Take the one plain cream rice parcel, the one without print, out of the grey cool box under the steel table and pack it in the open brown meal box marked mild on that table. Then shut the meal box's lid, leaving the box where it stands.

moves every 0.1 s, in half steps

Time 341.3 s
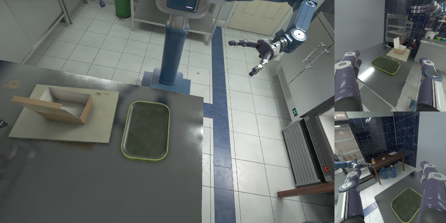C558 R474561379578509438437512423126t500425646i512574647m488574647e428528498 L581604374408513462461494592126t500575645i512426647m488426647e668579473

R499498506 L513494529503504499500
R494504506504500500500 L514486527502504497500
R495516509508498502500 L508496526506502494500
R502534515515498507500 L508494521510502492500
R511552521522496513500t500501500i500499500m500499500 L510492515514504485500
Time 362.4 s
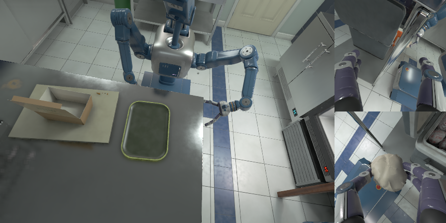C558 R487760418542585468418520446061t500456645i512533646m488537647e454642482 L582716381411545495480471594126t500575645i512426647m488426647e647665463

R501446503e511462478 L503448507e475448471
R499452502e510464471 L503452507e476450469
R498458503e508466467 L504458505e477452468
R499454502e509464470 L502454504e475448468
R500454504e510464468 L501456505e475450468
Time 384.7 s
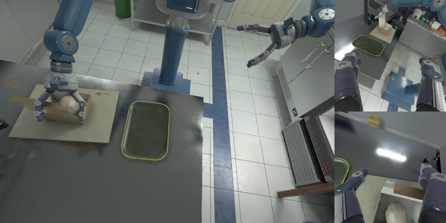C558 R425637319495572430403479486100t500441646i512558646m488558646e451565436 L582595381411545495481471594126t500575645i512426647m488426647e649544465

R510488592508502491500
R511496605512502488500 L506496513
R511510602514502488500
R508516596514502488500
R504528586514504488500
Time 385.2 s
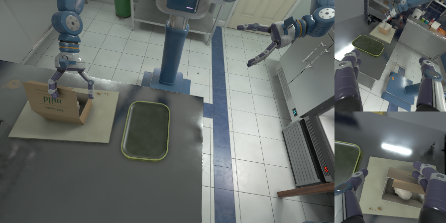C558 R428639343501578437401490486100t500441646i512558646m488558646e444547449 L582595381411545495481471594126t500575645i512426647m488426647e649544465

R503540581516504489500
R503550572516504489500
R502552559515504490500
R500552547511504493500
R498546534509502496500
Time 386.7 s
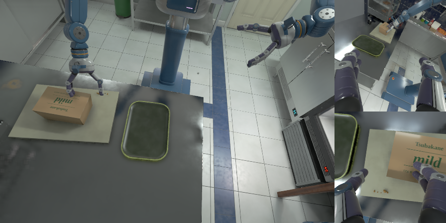C558 R430659360506585447401500489100t500441646i512558646m488558646e437550452 L582595381411545495481471594126t500575645i512426647m488426647e649544465

R498480511500502500500t500498500i500502500m500502501
R499460518498506499500
R501442529498510499500t500496500i500504500m500504500
R506434544500514500500m500502500
R509434555501518503500t500499500i500501500m500500499
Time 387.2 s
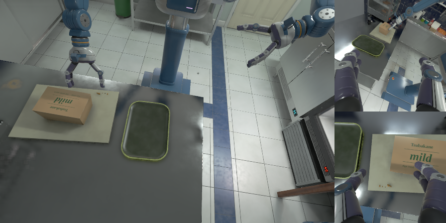C558 R431648365503584446400501496108t500437646i512561647m488562647e436542459 L582595381411545495481471594126t500575645i512426647m488426647e649544465

R512442558501520503500t500498500i500503500m500502500
R513450557499522502500t500498500
R512458554498520503500t500497500i500503500m500503500
R511466548498516503500
R510478541498512503500
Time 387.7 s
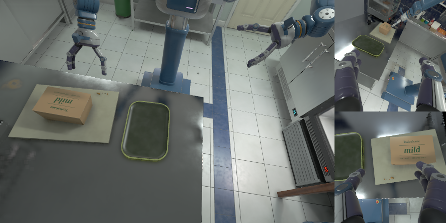C558 R434635373493583445401500513113t500434645i512564647m488564647e437532471 L582595381411545495481471594126t500575645i512426647m488426647e649544465

R507492530
hold
hold
hold
hold
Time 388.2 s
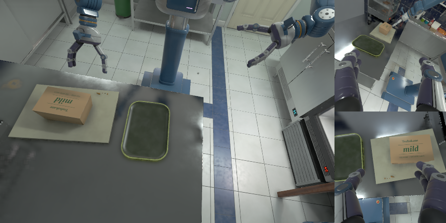C558 R434634374492583445401500515113t500434645i512564647m488564647e438530473 L582595381411545495481471594126t500575645i512426647m488426647e649544465

hold
hold
hold
hold
hold
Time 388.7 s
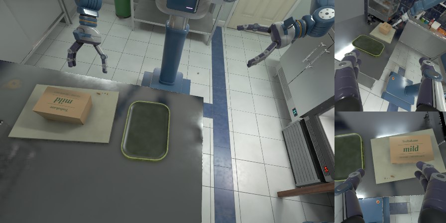C558 R434634375492583445401500515113t500434645i512564647m488564647e438530472 L582595381411545495481471594126t500575645i512426647m488426647e649544465

hold
hold
hold
hold
hold
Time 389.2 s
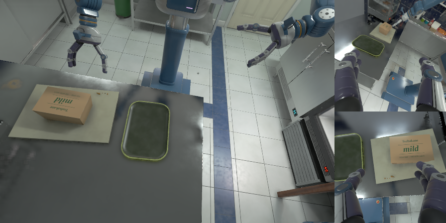C558 R434634375492583445401500515113t500434645i512564647m488564647e438531472 L582595381411545495481471594126t500575645i512426647m488426647e649544465

done
